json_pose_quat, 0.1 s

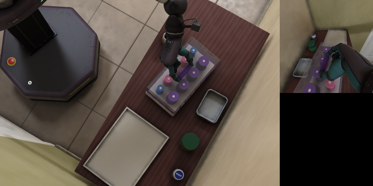R 639 290 144, 66 9 -74, 13 -99 0, 36, tips 16 12 124, 15 82 125, 6 45 63, -11 43 56, -22 42 51. Base. Camera 765 -33 1463, -13 12 -98, 67 75 0
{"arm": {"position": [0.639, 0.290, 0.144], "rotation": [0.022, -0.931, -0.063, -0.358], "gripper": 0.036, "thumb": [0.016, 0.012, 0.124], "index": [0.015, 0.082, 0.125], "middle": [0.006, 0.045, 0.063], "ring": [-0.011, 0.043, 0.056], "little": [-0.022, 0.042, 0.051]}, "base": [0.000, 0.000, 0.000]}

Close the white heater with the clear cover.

{"arm": {"position": [0.639, 0.290, 0.143], "rotation": [0.022, -0.932, -0.062, -0.357], "gripper": 0.040, "thumb": [0.016, 0.008, 0.124], "index": [0.015, 0.086, 0.125], "ring": [-0.011, 0.043, 0.055]}}
